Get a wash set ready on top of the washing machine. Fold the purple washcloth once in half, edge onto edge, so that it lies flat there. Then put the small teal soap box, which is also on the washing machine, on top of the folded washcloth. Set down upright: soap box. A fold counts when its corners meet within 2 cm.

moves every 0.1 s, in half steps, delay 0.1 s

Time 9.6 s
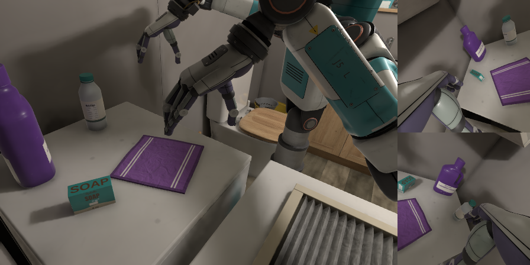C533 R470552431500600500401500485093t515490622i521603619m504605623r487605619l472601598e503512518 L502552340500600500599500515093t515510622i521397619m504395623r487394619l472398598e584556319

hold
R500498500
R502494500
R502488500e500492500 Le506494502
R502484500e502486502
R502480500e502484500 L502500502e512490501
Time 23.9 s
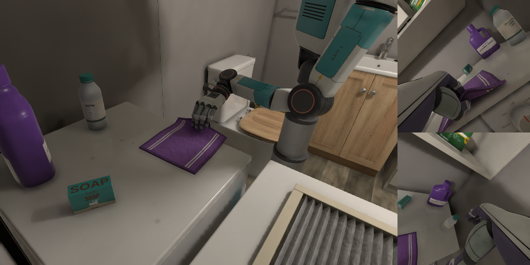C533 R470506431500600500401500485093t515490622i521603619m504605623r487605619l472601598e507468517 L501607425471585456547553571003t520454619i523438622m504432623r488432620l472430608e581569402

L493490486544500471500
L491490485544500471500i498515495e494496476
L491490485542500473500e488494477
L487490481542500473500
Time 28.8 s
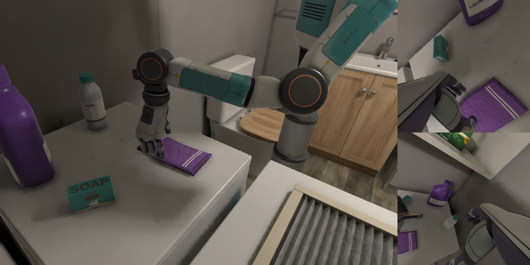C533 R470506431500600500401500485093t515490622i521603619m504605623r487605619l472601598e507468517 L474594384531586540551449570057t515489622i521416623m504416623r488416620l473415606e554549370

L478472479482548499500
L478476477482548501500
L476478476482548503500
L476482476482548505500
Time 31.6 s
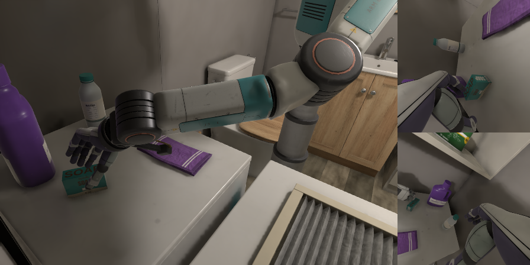C533 R470506431500600500401500485093t515490622i521603619m504605623r487605619l472601598e507468517 L442589344450582473547500412057t515489622i521416623m504416623r488416620l473415605e552530349

hold
L491500515500506502500
L478500530498510504500
L469500544498512504500
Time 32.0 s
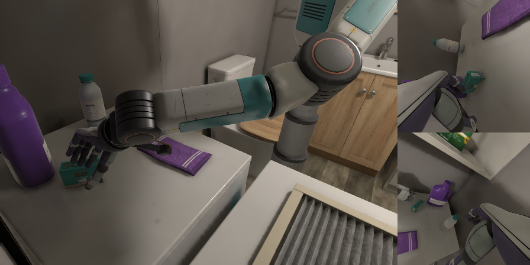C533 R470506431500600500401500485093t515490622i521603619m504605623r487605619l472601598e507468517 L442589345449582474545500411057t515489622i521416623m504416623r488416620l473415605e551530350

L466498551498514504500
L466498551498514504500
L469500546498512504500
L477500538498510502500
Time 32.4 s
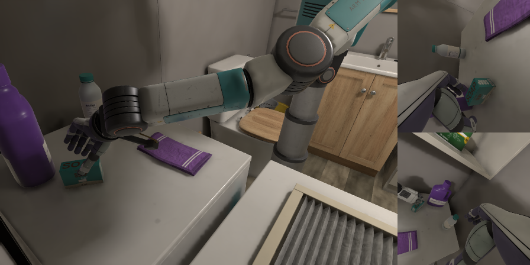C533 R470506431500600500401500485093t515490622i521603619m504605623r487605619l472601598e507468517 L435589354444580478537500407057t515489622i521416623m504416623r488416620l473415605e543529358

L482498527498508502500
L491498513
L498500504
hold
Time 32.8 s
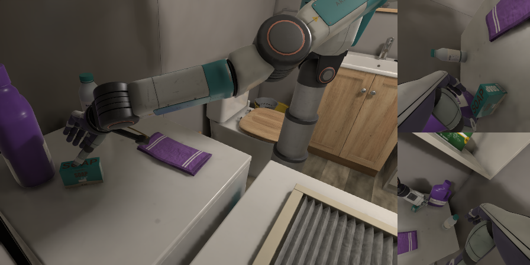C533 R470506431500600500401500485093t515490622i521603619m504605623r487605619l472601598e507468517 L430589362441579481530500405057t515489622i521416623m504416623r488416620l473415605e537526365

hold
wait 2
L502498498
hold
hold
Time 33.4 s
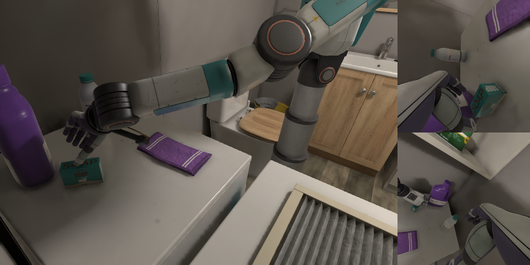C533 R470506431500600500401500485093t515490622i521603619m504605623r487605619l472601598e507468517 L430589362441579481530500405057t515489622i521416623m504416623r488416620l473415605e537526365

hold
R500504500 L500504500e500506502
R500518500e498520500 L500516500e501526508
R502534500e498536500 L502534502e499546512
R500544500e498544500 L500546502e495548516
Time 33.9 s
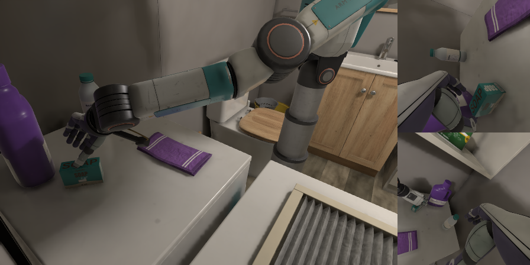C533 R470508431500600500401500485093t515490622i521603619m504605623r487605619l472601598e507470517 L430590361441579481530500405057t515489622i521416623m504416623r488416620l473415605e537528365

R500546500e498546500 L500548498e493544515
R502542500e498542500 L500542500e497546510
R502528500e498536500 L500528500e506552502
R502510500e500522500 L500510500e508544499
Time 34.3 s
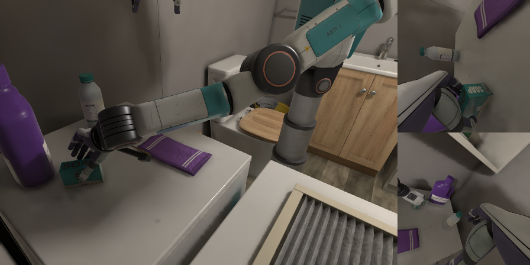C533 R470518431500600500401500485093t515490622i521603619m504605623r487605619l472601598e506480517 L430601361441579481530500405057t515489622i521416623m504416623r488416620l473415605e536539368

hold
hold
hold
hold
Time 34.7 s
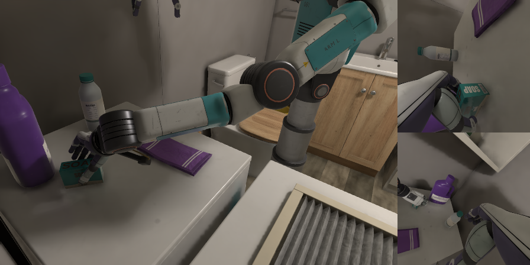C533 R470519431500600500401500485093t515490622i521603619m504605623r487605619l472601598e506482517 L430602361441579481530500405057t515489622i521416623m504416623r488416620l473415605e537545368

Lt500499500i500501500m500502500r500501500l500501500
Lt500495500i500505500m500505500r500504500l500504501
Lm500505500l500503501
Li500505500m500505500r500505500l500501500
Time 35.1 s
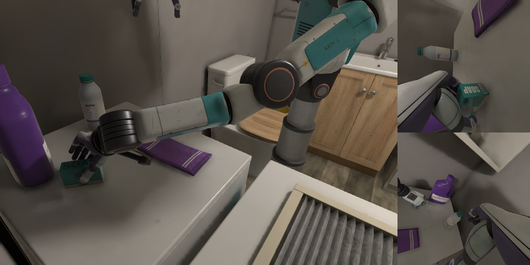C533 R470519431500600500401500485093t515490622i521603619m504605623r487605619l472601598e506483517 L430602361441579481530500405055t515488622i521418623m504418623r488417620l473416606e537544368

Lt500498500i500505500m500506500r500505500l500503501
Li500505500m500506500r500505500l500504501
Lt500498500i500505500m500506500r500506500l500505501
Lt500498500i500505500m500506500r500506500l500505501
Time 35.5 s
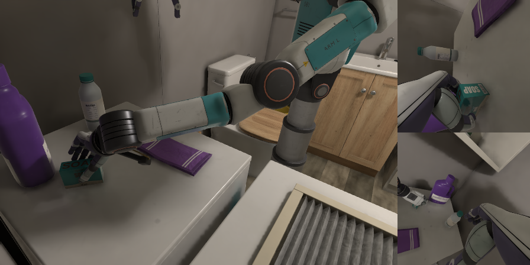C533 R470520431500600500401500485093t515490622i521603619m504605623r487605619l472601598e506483517 L430602361441579481530500405043t515484622i521424623m504425623r488423620l472420607e537544368

Lt500497500i500505500m500506500r500506500l500505501
Lt500496500i500506500m500500499r500506500l500505500
Lt500495500i500506500r500506500l500505500
Lt500495500i500506500r500506500l500505500
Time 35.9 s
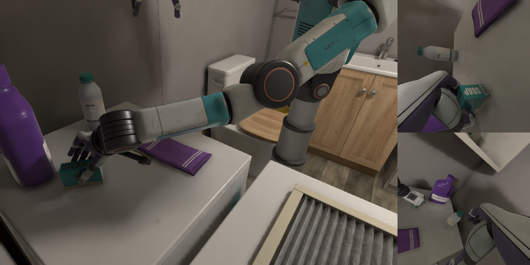C533 R470520431500600500401500485093t515490622i521603619m504605623r487605619l472601598e506483517 L430602361441579481530500405035t515481622i521431623m504431623r488431620l472426608e537544368

Lt500497499i500502499m500502500r500502499l500506500
Lt500492498i500504499m500504500r500503499l500506500
Lt501487497i500506499m500505500r500503499
Lt501487497m500503499r500502499
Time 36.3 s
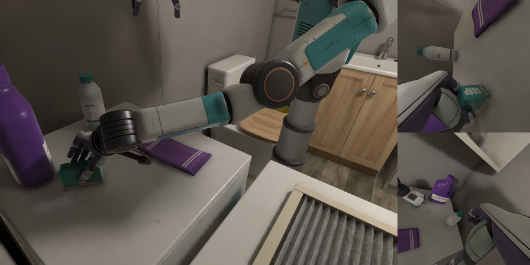C533 R470520431500600500401500485093t515490622i521603619m504605623r487605619l472601598e506483517 L430602361441579481530500405033t515480622i521433623m504431623r487433620l472434608e537544368

Lt501486497i500508498m500504499r500503499l500501500
Li500509498l500502500
Lr501502499
hold
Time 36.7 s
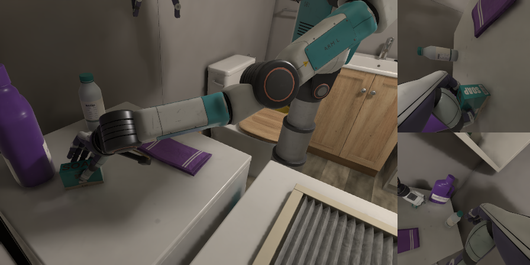C533 R470520431500600500401500485093t515490622i521603619m504605623r487605619l472601598e506483517 L430602361441579481530500405030t515479622i521433623m504433622r487433620l472436608e537544368

hold
L510476505
L523454512502502500500t500486497r500501500
L548448525502508500500
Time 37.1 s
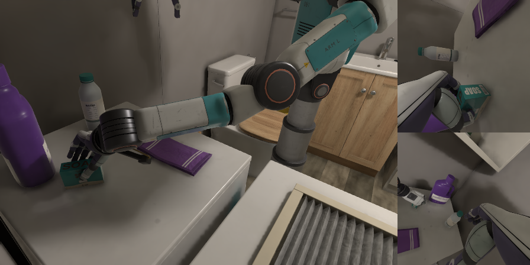C533 R470520431500600500401500485093t515490622i521603619m504605623r487605619l472601598e506483517 L431601362441579481530500405030t516479622i521433623m504433622r488433619l472437608e539547367

L569450539500516500500
L588460550500520500500
L596470553500520502500
L600484555500522500500
